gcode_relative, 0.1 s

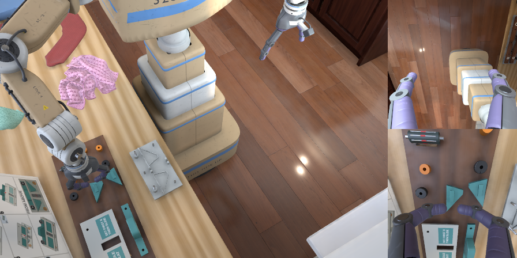R 388 -484 782, 0 1 -100, 5 100 1, 16, tips 0 -17 130, 0 16 131. L 357 200 972, 0 0 -100, 0 -100 0, 126, tips 0 75 146, 0 -74 147. Base. Camera 885 -406 1778, -44 24 -86, 50 87 -1

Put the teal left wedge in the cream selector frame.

T1 G91 G1 X-0.6 Y0.0 Z-3.4 A0.0 B0.0 C0.0 S16.3
